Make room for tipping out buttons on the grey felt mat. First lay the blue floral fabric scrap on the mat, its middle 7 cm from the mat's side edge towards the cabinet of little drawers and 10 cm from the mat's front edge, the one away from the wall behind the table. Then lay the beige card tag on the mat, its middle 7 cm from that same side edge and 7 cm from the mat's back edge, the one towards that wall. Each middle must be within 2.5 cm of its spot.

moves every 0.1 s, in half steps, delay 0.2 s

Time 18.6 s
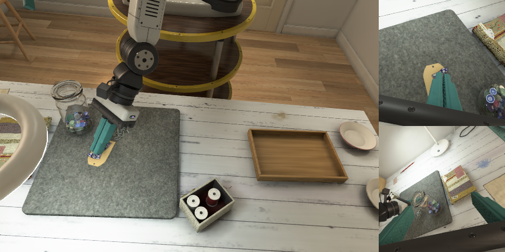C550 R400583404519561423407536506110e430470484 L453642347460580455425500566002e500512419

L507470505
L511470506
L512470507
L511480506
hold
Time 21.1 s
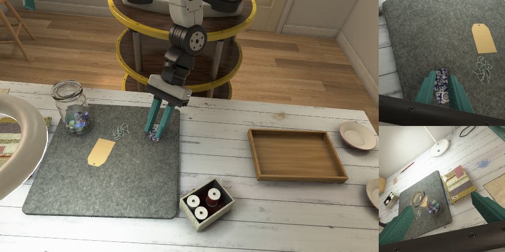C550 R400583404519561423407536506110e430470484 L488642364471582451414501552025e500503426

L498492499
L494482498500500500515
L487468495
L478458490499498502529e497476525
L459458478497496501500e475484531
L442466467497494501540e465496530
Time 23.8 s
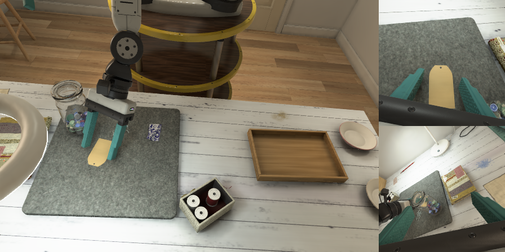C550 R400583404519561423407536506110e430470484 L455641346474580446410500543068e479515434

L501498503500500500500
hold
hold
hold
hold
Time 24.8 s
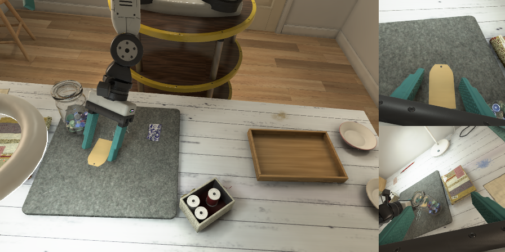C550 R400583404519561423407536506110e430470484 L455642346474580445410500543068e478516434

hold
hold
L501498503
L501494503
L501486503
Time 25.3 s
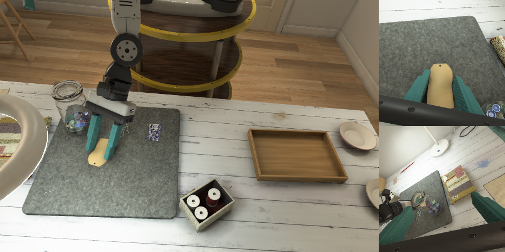C550 R400583404519561423407536506110e430470484 L455642345474580445410500543045e478516434

L504478501
L507470498
L510468495
L513468494
L510478495499500502500
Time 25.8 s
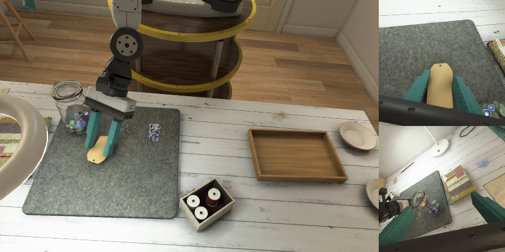C550 R400583404519561423407536506110e430470484 L455638345474580445410500543045e480513435

hold
hold
hold
hold
L510492495
L524486488500498500500
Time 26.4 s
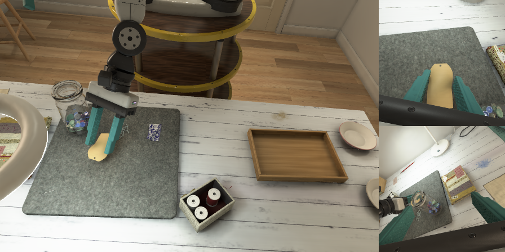C550 R400583404519561423407536506110e430470484 L457634344474579445410500543045e484509434

L536486477
L548488469500496500500
L562492459500494500500
L571496454498494499500
L573500453497492501500
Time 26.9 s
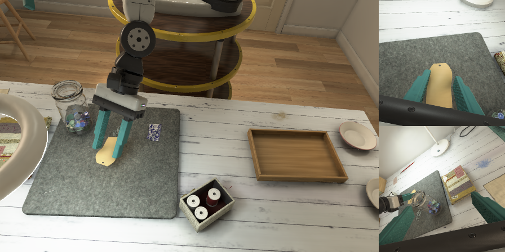C550 R400583404519561423407536506110e430470484 L463631340475579445409500542045e490507430

L571506454499492502500
L562518459500492500500
L551530468498494499500
L533536480
L524534488
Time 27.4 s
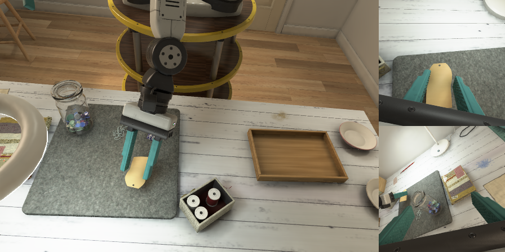C550 R400583404519561423407536506110e430470484 L483633326479579442406500534045e501510420

L514524492
L507514498
L504508501
L501504503500500500519
hold
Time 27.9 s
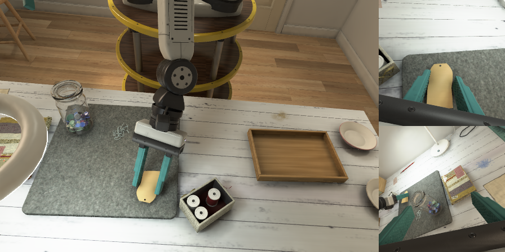C550 R400583404519561423407536506110e430470484 L488641322480579442406501533045e501517415

hold
hold
hold
hold
L502498501
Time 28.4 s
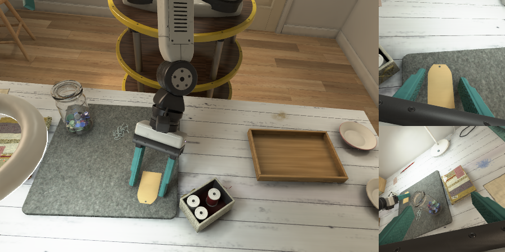C550 R400583404519561423407536506110e430470484 L488642322480579442406501533064e500518415

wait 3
L501490503
L501478503
L502462505
L505446510500500500520
L511434528
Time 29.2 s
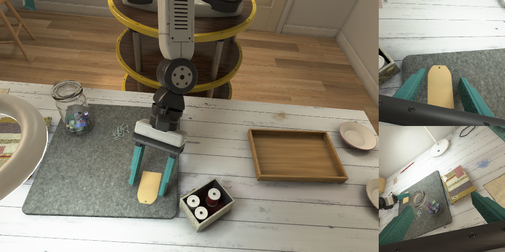C550 R400583404519561423407536506110e430470484 L488641322480579442406501533064e501516416

L517428547500500500540
L522438568
L527450583500500500529
L531456588
L532460591
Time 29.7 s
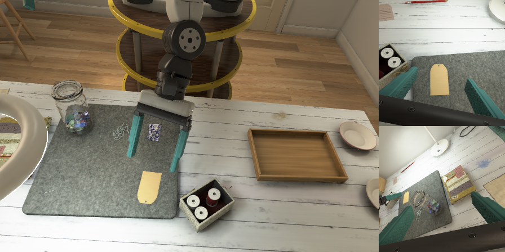C550 R400583404519561423407536506110e430470484 L491623332480579441406501533102e505500426

L532462591
L531462588
L526468578502500501500
L521474563
L517480545
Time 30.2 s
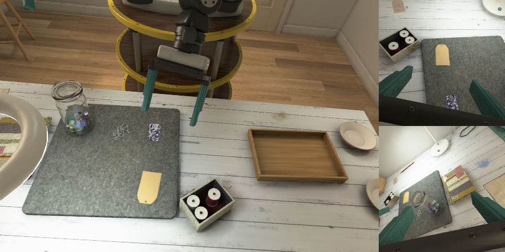C550 R400583404519561423407536506110e430470484 L499612356480578441406501533110e504485444

L512486530
L506494517
hold
hold
hold
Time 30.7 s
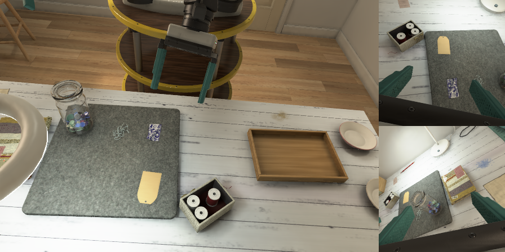C550 R400583404519561423407536506110e430470484 L503607367480579442406500533110e508478452

hold
hold
hold
hold
hold
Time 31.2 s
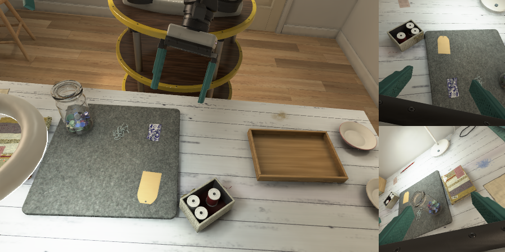C550 R400583404519561423407536506110e430470484 L503607367480579442406500533110e508478452

hold
hold
hold
hold
hold
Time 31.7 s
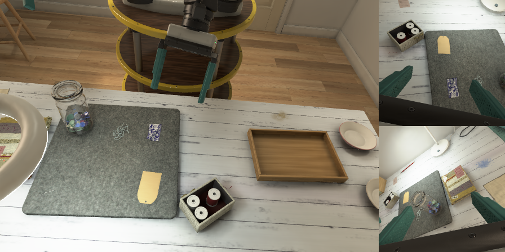C550 R400583404519561423407536506110e430470484 L503607367480579442406500533110e508478452

done
